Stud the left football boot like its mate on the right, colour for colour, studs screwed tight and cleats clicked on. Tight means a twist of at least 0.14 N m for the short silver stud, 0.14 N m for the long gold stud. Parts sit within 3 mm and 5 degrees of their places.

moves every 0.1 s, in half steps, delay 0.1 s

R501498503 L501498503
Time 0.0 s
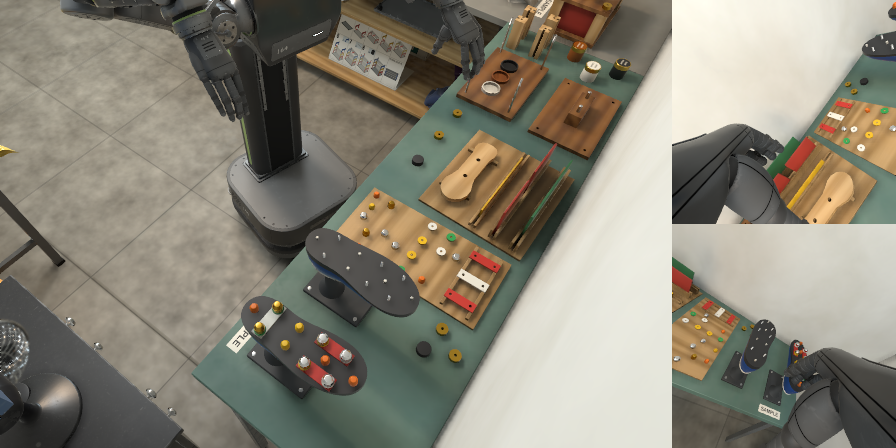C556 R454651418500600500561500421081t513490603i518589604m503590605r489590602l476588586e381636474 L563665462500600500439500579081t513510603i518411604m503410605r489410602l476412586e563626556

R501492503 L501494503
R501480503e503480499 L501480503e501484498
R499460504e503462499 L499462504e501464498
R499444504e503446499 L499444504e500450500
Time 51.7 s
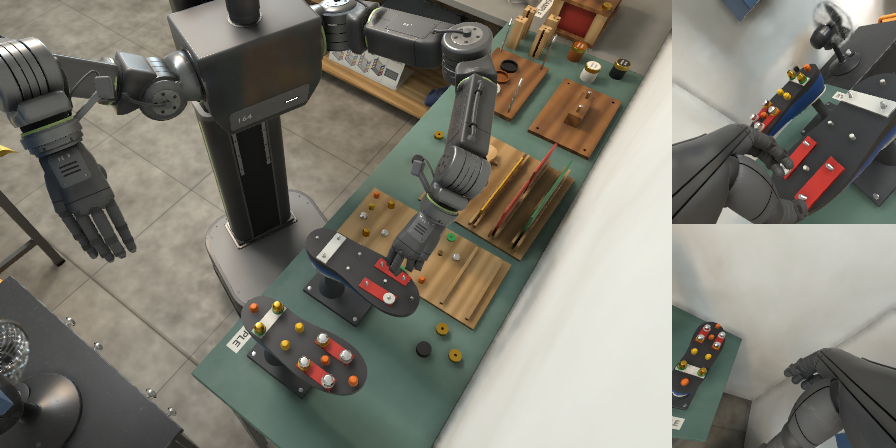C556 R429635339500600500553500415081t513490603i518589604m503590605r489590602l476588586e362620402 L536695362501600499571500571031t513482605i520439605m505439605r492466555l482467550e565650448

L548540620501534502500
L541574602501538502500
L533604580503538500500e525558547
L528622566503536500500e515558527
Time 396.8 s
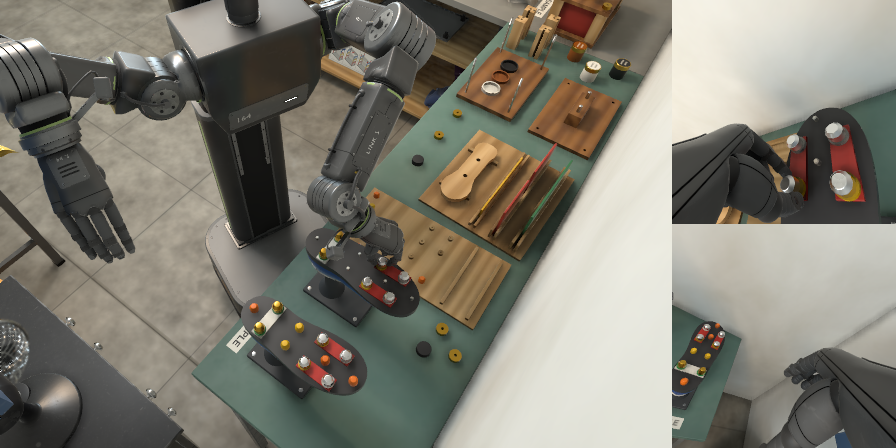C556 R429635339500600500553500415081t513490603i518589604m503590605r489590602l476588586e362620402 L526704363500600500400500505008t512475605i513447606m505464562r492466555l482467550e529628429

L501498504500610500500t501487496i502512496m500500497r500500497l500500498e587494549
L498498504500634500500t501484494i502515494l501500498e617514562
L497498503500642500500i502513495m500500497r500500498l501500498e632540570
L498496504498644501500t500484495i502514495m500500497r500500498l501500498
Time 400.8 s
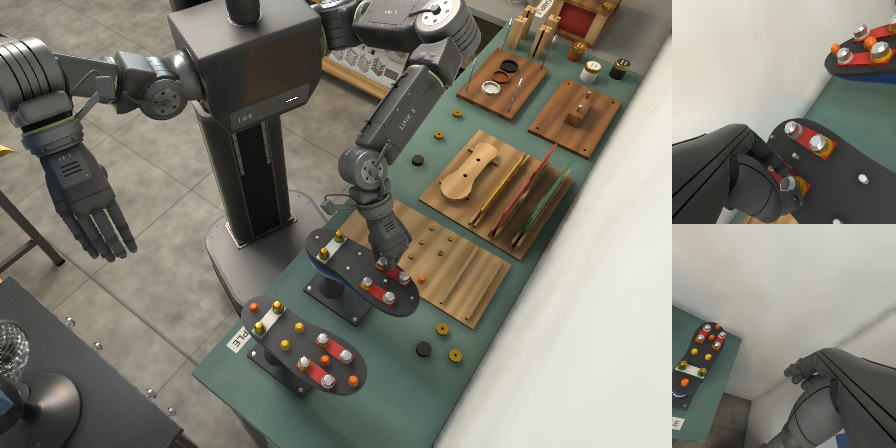C556 R429635339500600500553500415081t513490603i518589604m503590605r489590602l476588586e362620402 L526704363500600501450499587005t513473604i513448605m505463554r492466549l482467544e551632441

L500498503498642501500
L501498502497638503500
L501498502495636504500
L503498500495638504500r499499499l500499499
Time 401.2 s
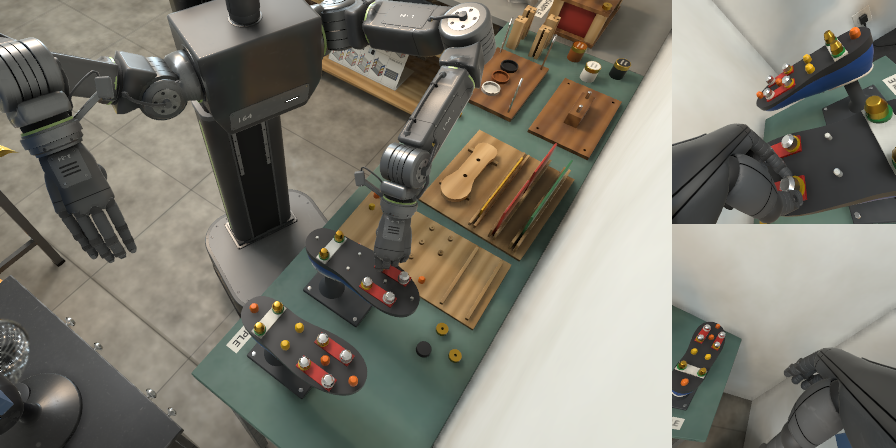C556 R429635339500600500553500415081t513490603i518589604m503590605r489590602l476588586e362620402 L525704364501600503528497596005t513473604i513448605m505462553r492466548l482466544e564641450

L501498502495622504500e499590472
L498498501495582504500
L498498501497520503500t499492498i501508498
L500498503500450500500t499499500i500501500
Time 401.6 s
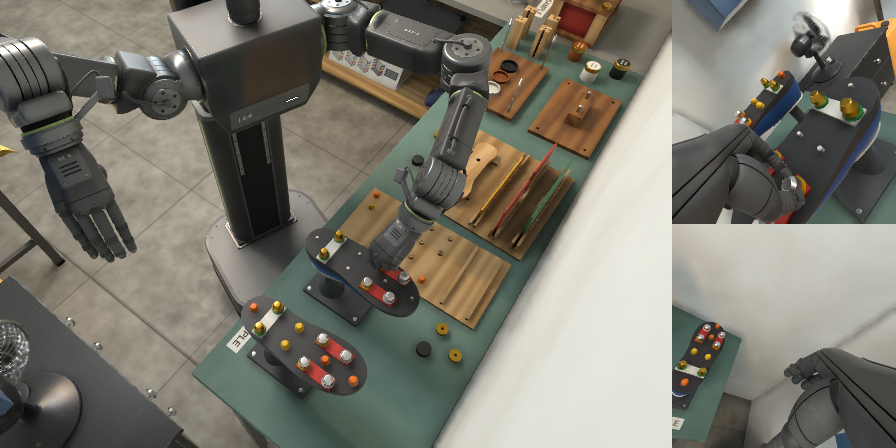C556 R429635339500600500553500415081t513490603i518589604m503590605r489590602l476588586e362620402 L526704363500600500578500563006t514474605i513449605m505462553r491465547l482465543e566655447

L501498502499402498500t499500500i500498500e501418526
L500498503499380498500t500501500i500498500
L498498504498374501500t500501500i500498500e470402502
L498498504498368501500t501502500i500498500
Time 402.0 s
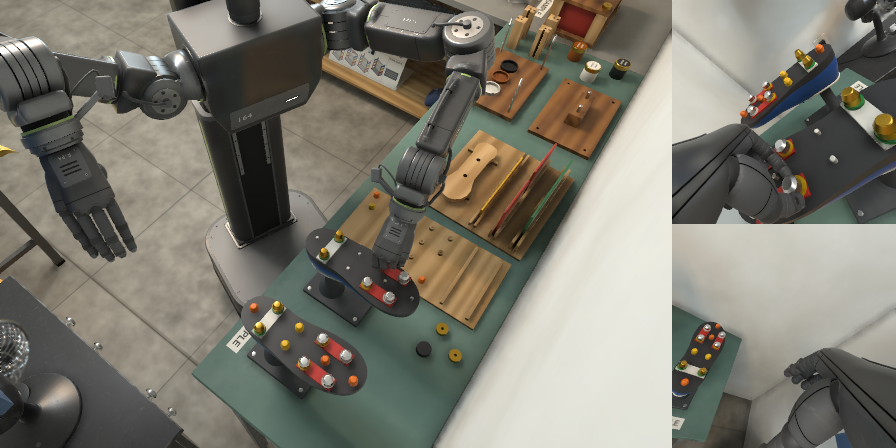C556 R429635339500600500553500415081t513490603i518589604m503590605r489590602l476588586e362620402 L526704363501600501537498593010t513476605i513446605m505462553r491465547l482465543e566646450

L500498503496362501500t501503500i500496500
L503496500496356498500
L503494500496354498500t500501500i500498500m500501502r501501502l500500501
L501496502497354497500t499500500m500501506r500501503l500501503e405478424
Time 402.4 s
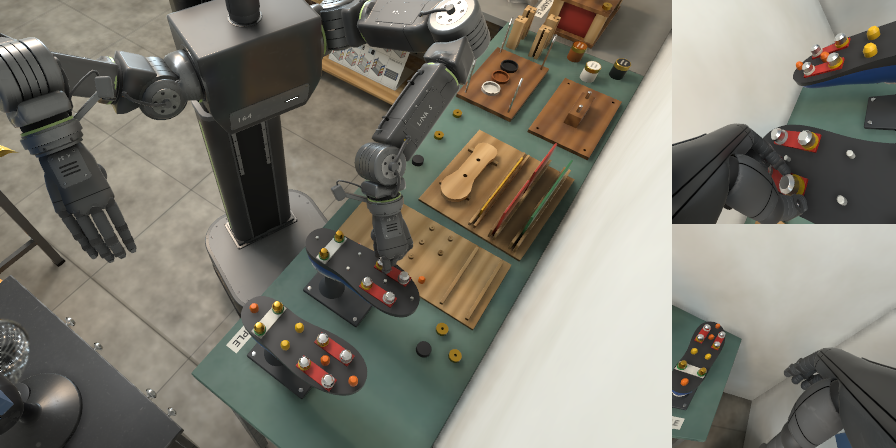C556 R429635339500600500553500415081t513490603i518589604m503590605r489590602l476588586e362620402 L526704364499600502461498592014t514479605i513442606m505462553r491465547l482465543e558635446

L500498503499354496500t499495500i500504500m500501509r500501508l501502507e378468420
L500498503499354496500t499493500i500505500e362470423
L498496504500364494500i500506500e357478433
L498494504500404497500t500499499i500506500l500500501e394490454
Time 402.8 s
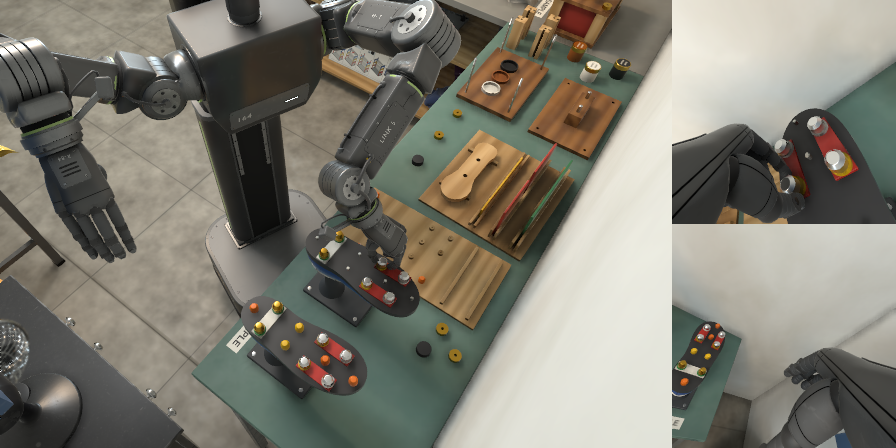C556 R429635339500600500553500415081t513490603i518589604m503590605r489590602l476588586e362620402 L526705363499600500406499533009t512476605i513446606m506464562r492466555l482467549e541630434

L498494504500458497500t501494498i500504499
L500498503500530500500t501489497i501509497m500500499r500500499l500500499e522498510
L501498504500588500500t501485496i502513495m500500497r500500497l500500498e572494538
L500498503500624500500t501488497i502511496l501500498e608502557
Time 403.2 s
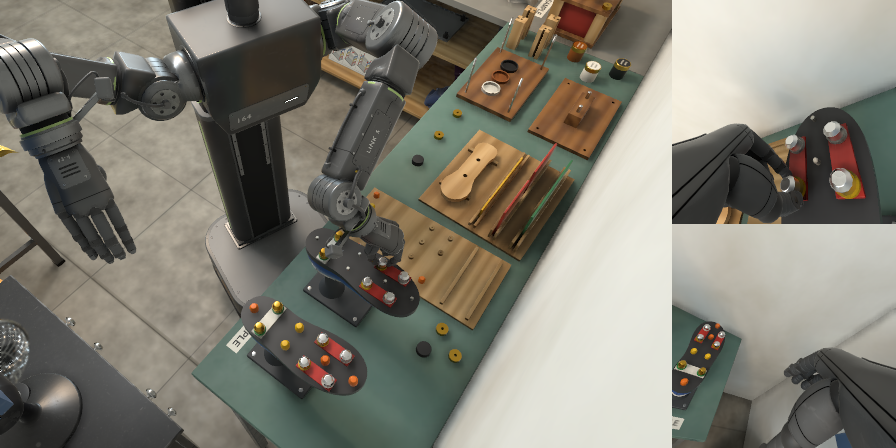C556 R429635339500600500553500415081t513490603i518589604m503590605r489590602l476588586e362620402 L526704363500600500401500516006t512474605i513448606m506463562r492466555l482467549e530628430

L498498504500640500500t501486496i502511496m500500497r500500498l501500498e630530567
L498498504498644501500t501485495i502512496m500500497r500500498l501500498
L500496503498646501500t500484495i502514495r500500498l500500498
L500496503498646501500m500500497r500500498l500500498
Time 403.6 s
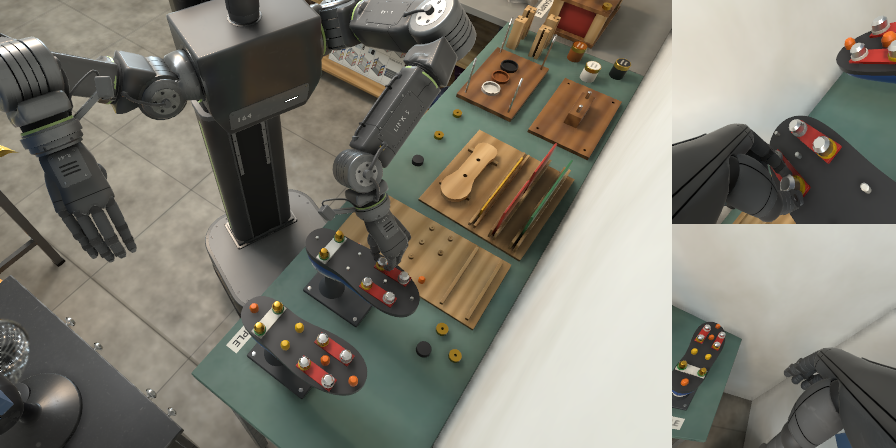C556 R429635339500600500553500415081t513490603i518589604m503590605r489590602l476588586e362620402 L526704364500600501441499581005t513473605i513448605m506463558r492466551l483467547e549630440

L500496503498646501500r500500498l500500498
L500496503497642503500m500500498r500500498
L501496502497638503500m500500498r500499498l500499498
L503496500495638504500
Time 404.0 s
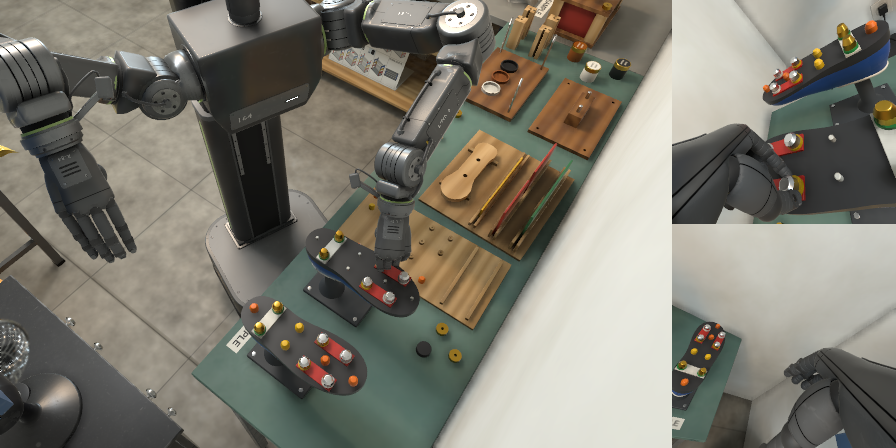C556 R429635339500600500553500415081t513490603i518589604m503590605r489590602l476588586e362620402 L525704364501600503519497598005t511473604i513448605m506463555r492466549l482467544e562639449

L503496500495634504500
L500496500495602507500i503515494m500499499r500499499l500499499
L498496501497554505500t500488496i502512496
L498498501497484503500t500495499i501504499e502486506
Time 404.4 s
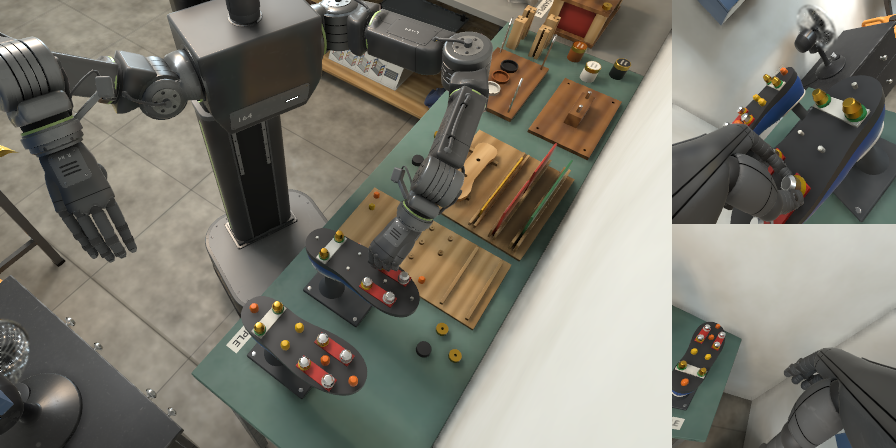C556 R429635339500600500553500415081t513490603i518589604m503590605r489590602l476588586e362620402 L526704364501600501576499565005t513473605i513448605m506462553r492465548l482466543e566655448

L498498501500422500500t499500500i499499500m500501501r500501501l500501501
L500496503500386500500t499500500i499498500
L500498503498374501500t500501499i500497500
L498498504498370501500t501502500i500497500e465416493
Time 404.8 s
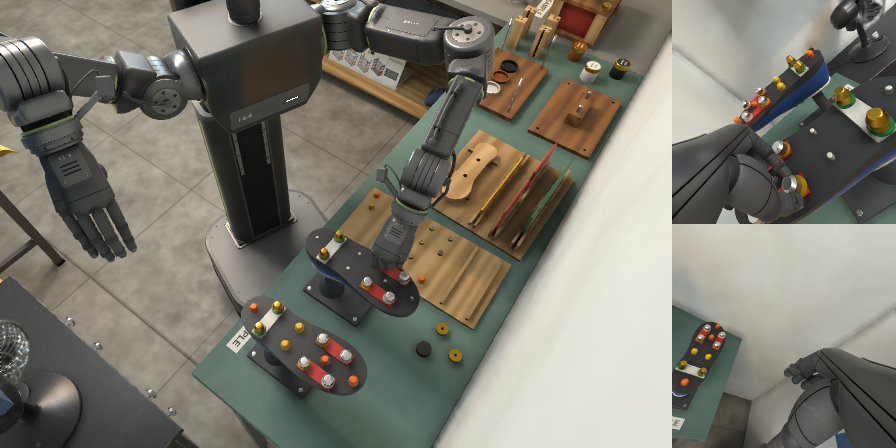C556 R429635339500600500553500415081t513490603i518589604m503590605r489590602l476588586e362620402 L526704363501600501545498589008t511476605i513446605m506463554r492466548l482466544e566648450

L500498503497366500500t501505500i500496500m500500501
L501496502496360498500t501504500m500500504r500500502l501501503
L502494499496356498500t500502500m500500505r500499504e428466438
L502494499496354498500m499500505r500500504l500500502e410470427
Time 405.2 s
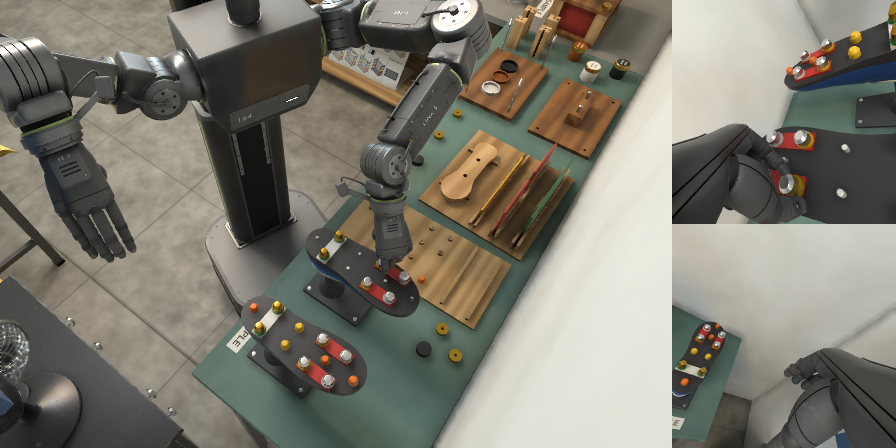C556 R429635339500600500553500415081t513490603i518589604m503590605r489590602l476588586e362620402 L526705364499600502470498595014t513480605i513442605m506463557r492466550l482467545e560636447

L501496502497352497500t500497500m499500505r500500505l500500504e388470420
L500498503499352496500t500493500i500506500e368468421
L500498506500354494500i501510500m500500502e356478426
L498496504502384496500i500505500e374486443
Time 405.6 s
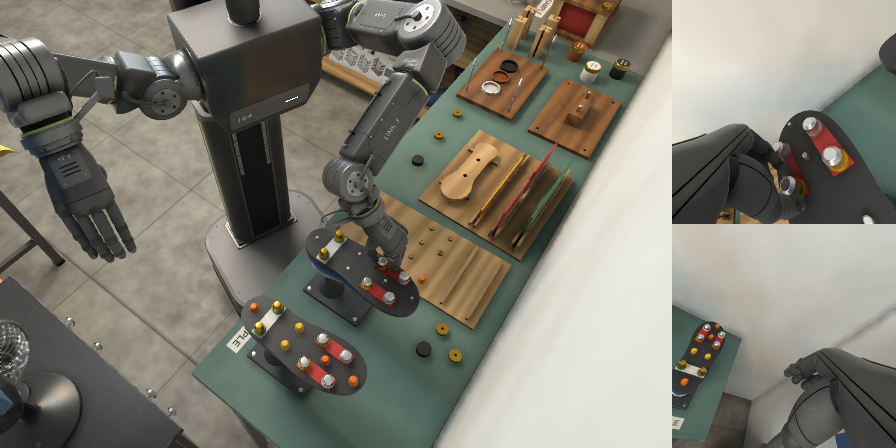C556 R429635339500600500553500415081t513490603i518589604m503590605r489590602l476588586e362620402 L526705363498600500409498542010t512477605i513445606m505464562r492466555l482467549e543631435

L498494504500428497500i500504500
Lt501492498i501506498m500500499
Lt502487496i502512496m500500497r500500497l500500498
L498498504t501488496l501500498
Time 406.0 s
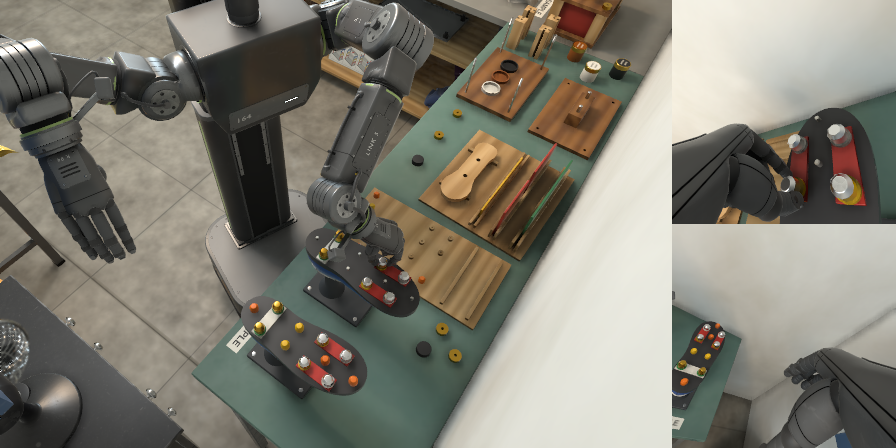C556 R429635339500600500553500415081t513490603i518589604m503590605r489590602l476588586e362620402 L526704363500600500400500502006t512474605i513448606m505464562r492466555l482467550e528628429

Lt500493498i500506498m500500497
L498498504500510500500m500500497r500500498l501500498
L500498503500550500500r500500498e547498520
L501498504500594500500t501494498i501508497m500500497r499500498l500500498
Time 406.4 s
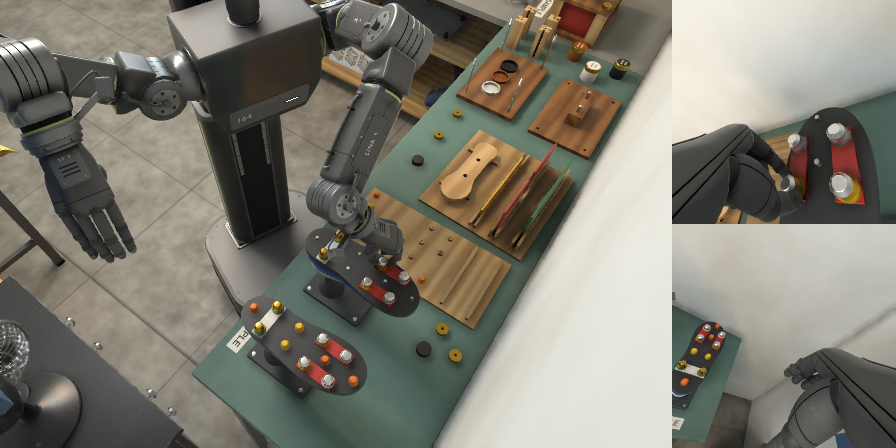C556 R429635339500600500553500415081t513490603i518589604m503590605r489590602l476588586e362620402 L526704363500600500400500505006t512473605i513447606m505463558r492466552l483467547e528628429

L501498504500626500500e609502559
L498498504500640503500t500492498r500499498l500499499e633532568
L498498504498644501500t499490497i501509497m500499498l500499499
L500496503498646501500t499489497i502511497r500499498l500499499
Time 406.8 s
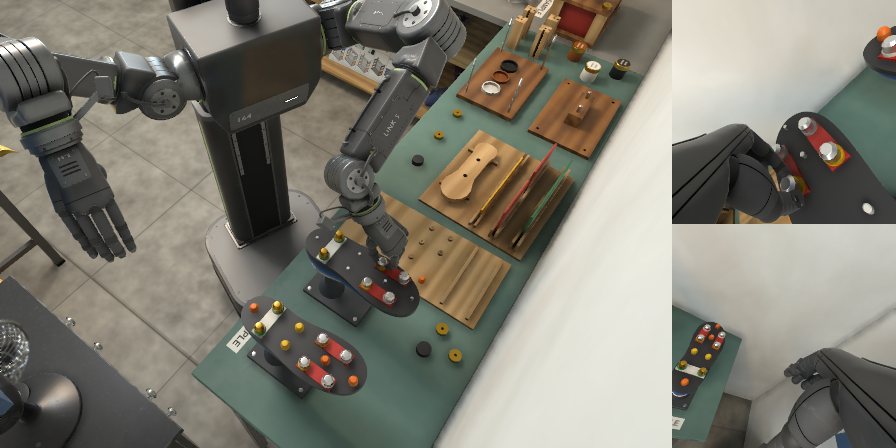C556 R429635339500600500553500415081t513490603i518589604m503590605r489590602l476588586e362620402 L526704363500600501426499567006t513474604i513448605m505463555r492465550l482467545e543629437

L500496503498646501500t500488496i502513496m500499498r500499498l500499498
L500496503498644501500t500487496i502514495
L501496502497638503500t501486495i503516494
L501496502494632502500r499499499l500499499
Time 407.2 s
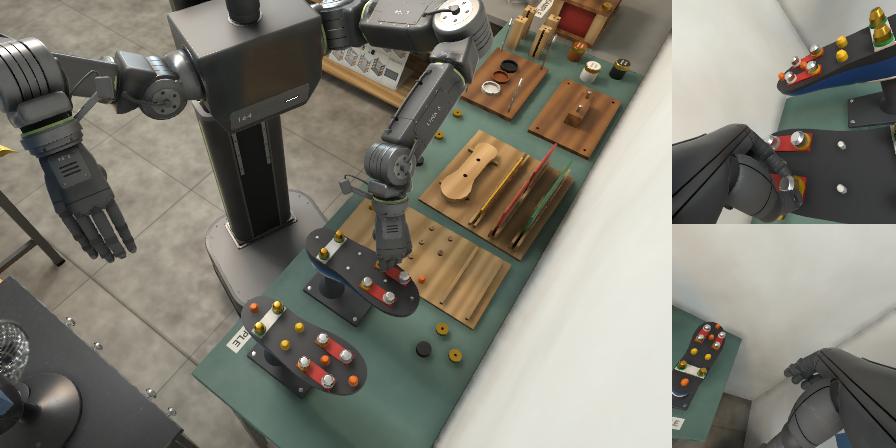C556 R429635339500600500553500415081t513490603i518589604m503590605r489590602l476588586e362620402 L525704364501600503500497600005t512473604i513448605m505462553r492464548l482466543e560636448

L503496500495632504500
L501496502495634504500i502515495
L501496502497606505500
Lt500487496i502512496
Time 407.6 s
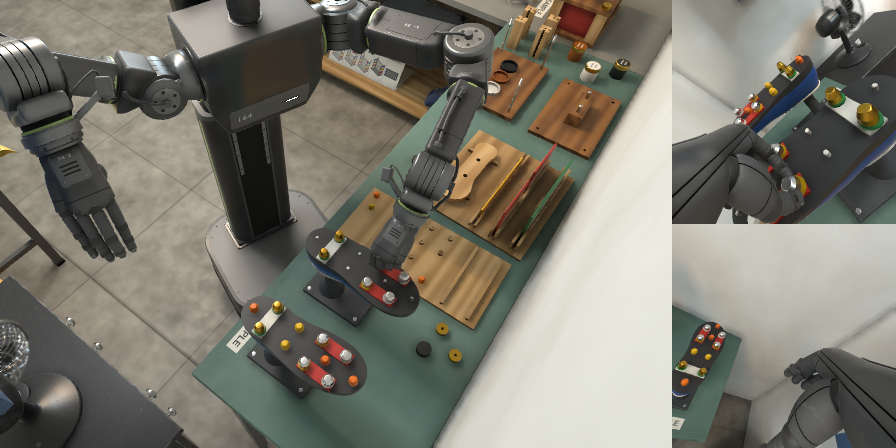C556 R429635339500600500553500415081t513490603i518589604m503590605r489590602l476588586e362620402 L526704364502600501568498574006t514474604i513449605m505462553r491464547l482465543e566651449

L500498503498490501500t499495499i501505499e501490504
L500498503499428498500t499500500i500499500
L500496503499388498500t499501500
L500498503498376501500t500501500i500498500
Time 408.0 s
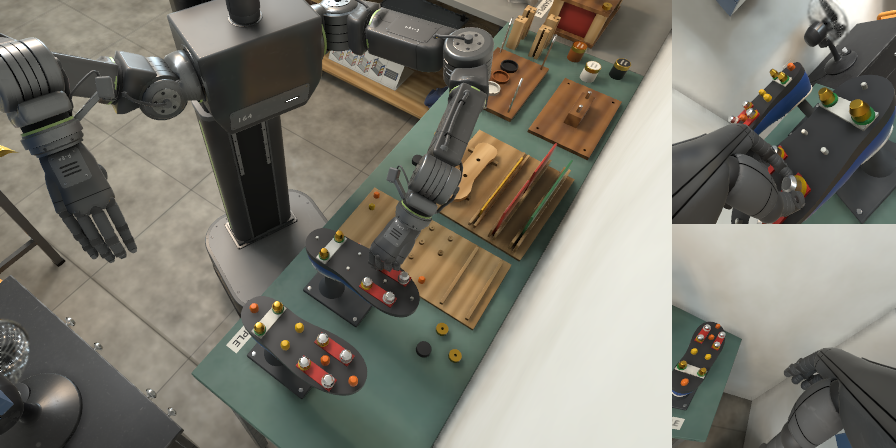C556 R429635339500600500553500415081t513490603i518589604m503590605r489590602l476588586e362620402 L526704363501600501562499579008t513475605i514447606m505462553r491464547l482465543e566653449

L498498504498372501500t500502500i500498500e465412493
L498498504498366501500t501503500i500497500
L498496501497358500500i500497499
L502496499496354498500i500499500
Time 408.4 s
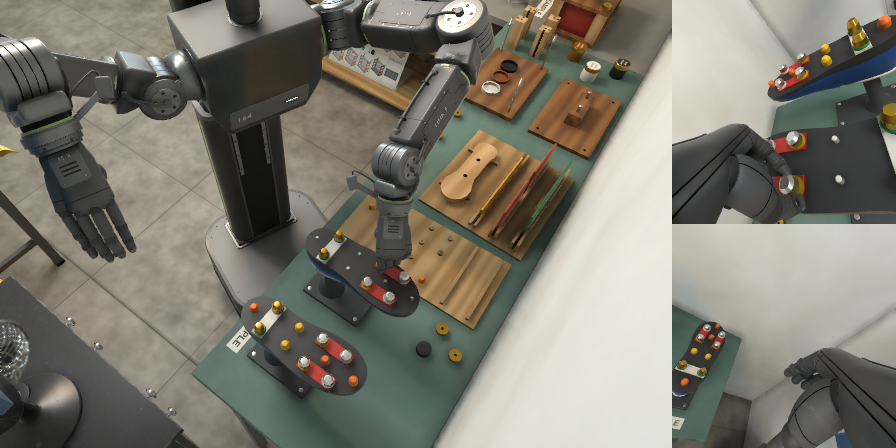C556 R429635339500600500553500415081t513490603i518589604m503590605r489590602l476588586e362620402 L525705364500600503493498600012t513478605i514444606m505462553r491464547l482465543e562638449

L503496500495354497500t500501500i500499500m500501504r500500502l500501501e412470428
L501496502497354497500i499499500m500501506r500502505l501502504e394472423
L501498504499354496500t499494500i499504500m500501508r501503508l501502507e369464423
L500498506500352497500m500500506e358476425
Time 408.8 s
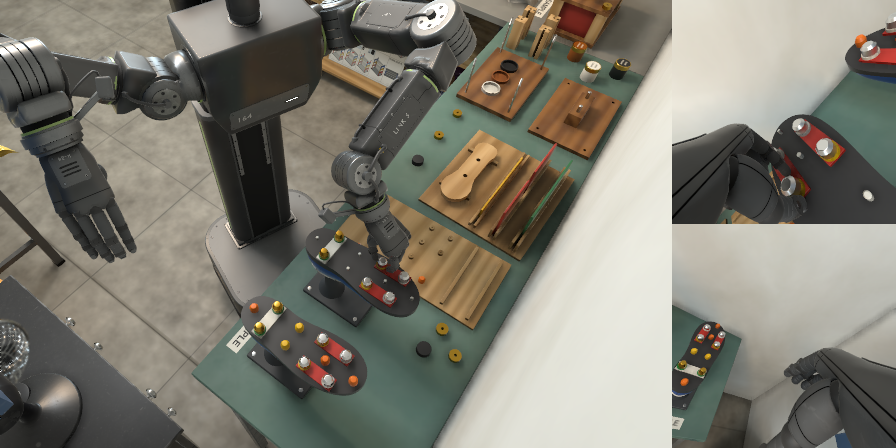C556 R429635339500600500553500415081t513490603i518589604m503590605r489590602l476588586e362620402 L526704363499600501421499562013t513479605i513443605m505463558r491465551l482466545e549632439

L498496504500378497500t499494500i500505500e371484440
L495494504500422497500t500499499i500506500
L498496504502488499500t501496499i500502500e481498493
L500498503500556500500t501491497i501507497m500500499r500499499e544496523
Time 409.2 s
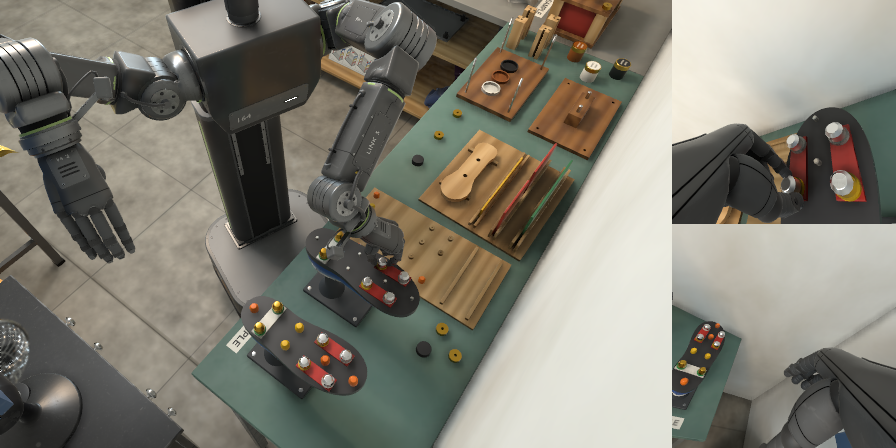C556 R429635339500600500553500415081t513490603i518589604m503590605r489590602l476588586e362620402 L526704363500600500400500505008t512475605i513447606m505463562r492467555l482467550e530629429

L501500504500606500500t502486496i502513495m500500497r500500497l500500498
L498498504498632501500t501484495i502514495e615510562
L497498503500642500500t501483495m500500497r500500498e635540571
L497498503498646501500m500500497r500500498l501500498
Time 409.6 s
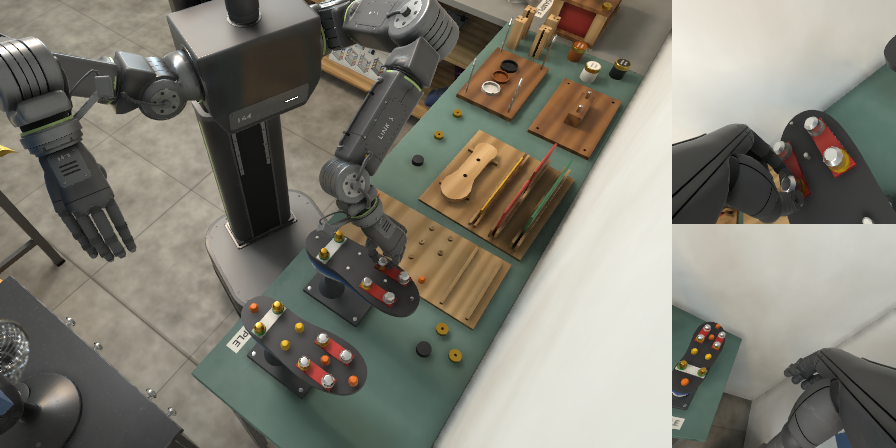C556 R429635339500600500553500415081t513490603i518589604m503590605r489590602l476588586e362620402 L526704363500600501418500557005t513474604i513448605m505463560r492467553l482467548e540628435

L500498503498646501500t501485495r500500498
L500498503498646501500m500500497r500500498l500500498
L500498503498642501500
L501498502497636503500t501486495m500500498r500500498l500500498
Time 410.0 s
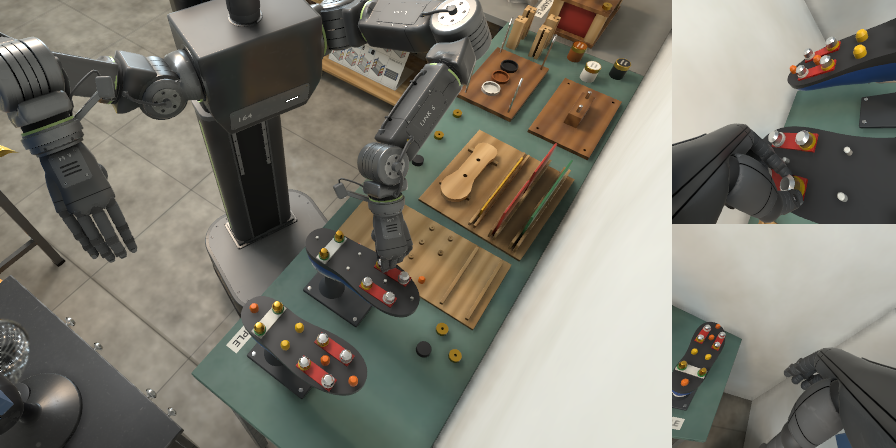C556 R429635339500600500553500415081t513490603i518589604m503590605r489590602l476588586e362620402 L525705364500600502487498599005t512473604i513448605m506463556r492466551l483467546e559635446

L501496502495634504500m500500498r499500498
L503496500495636504500
L500496500495628504500e501594473
L498498501495590504500m500499498r500499499l500499499
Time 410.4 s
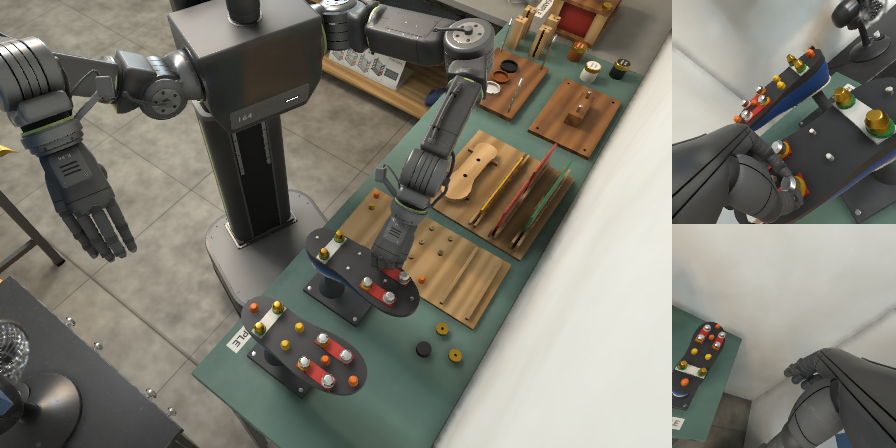C556 R429635339500600500553500415081t513490603i518589604m503590605r489590602l476588586e362620402 L526704364501600502559498580005t513473604i513448605m506463554r492467549l482467544e566649450

L498498501497534503500t500490497i502509497m500500499
L498498501498462501500t499497499i500502499m500500501r500500501l501500500
L501498502499408498500t499500500i500499500r500501501l500501501e503426524
L500498503499382498500t499501500i499498500m500500501
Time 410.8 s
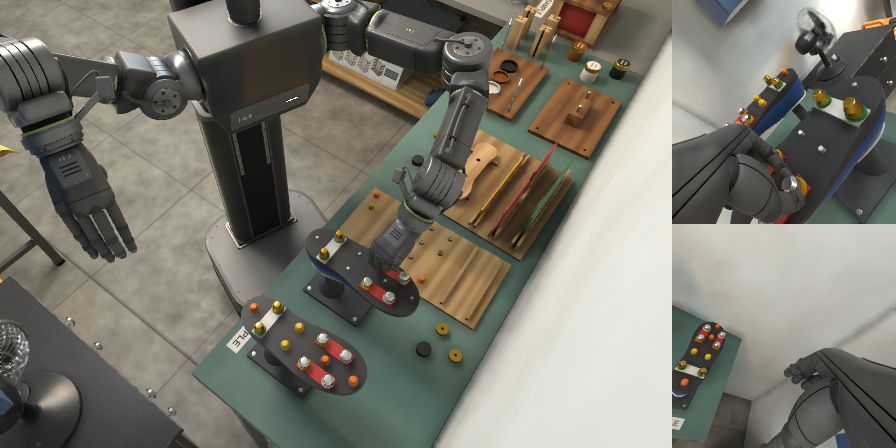C556 R429635339500600500553500415081t513490603i518589604m503590605r489590602l476588586e362620402 L526705363500600501569499572007t513475605i513448605m506463554r492466549l482466544e566655448

L500498506498374501500t500501500i499497500e473398505
L498498504498370501500t501502500i500497500e461422486
L500496503498362501500t501503500i500496500
L500496500496358498500
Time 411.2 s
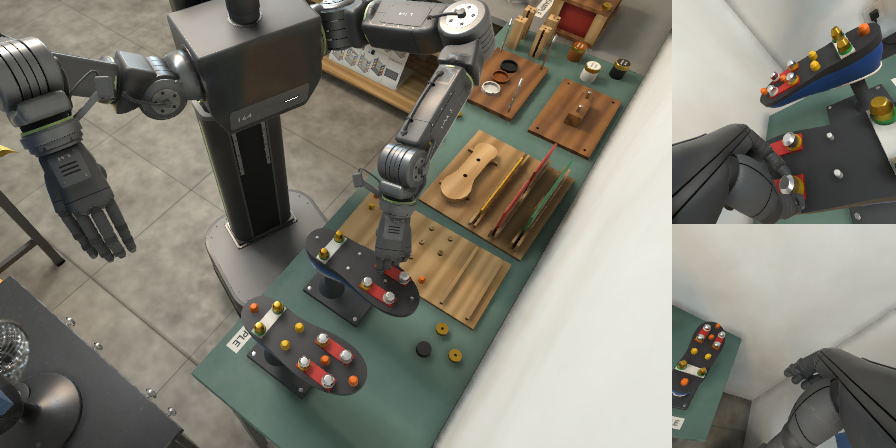C556 R429635339500600500553500415081t513490603i518589604m503590605r489590602l476588586e362620402 L525705364500600502504498600011t513477605i513444605m506463554r492467549l482467545e563639450

L502494499496354498500m500501503r500500502l501500501e424472434
L503496500496354495500m500500505l501500503e406474425
L501498502499354496500t499496500i500502500m500500507r500499506l500500505e382468422
L501498504499354496500t499494500i500508500e365470424
